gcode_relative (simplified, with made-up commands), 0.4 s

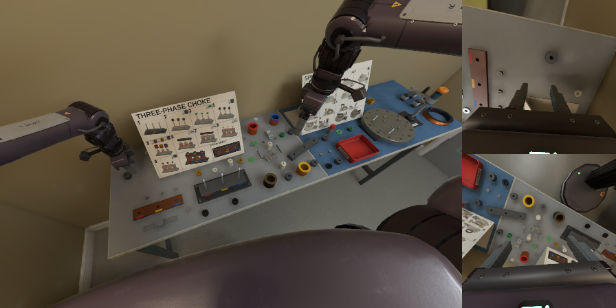R 464 -352 314, 0 0 -100, -63 78 0, 110. L 578 296 96, 1 0 -100, 98 20 1, 44. Base. Camera 126 -18 712, 55 -14 -82, -24 -97 0

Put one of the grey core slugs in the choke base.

T1 G91 G1 X0.8 Y0.7 Z-0.1
T2 G91 G1 X13.6 Y51.2 Z-9.1 A0.0 B0.2 C-10.2 S43.5
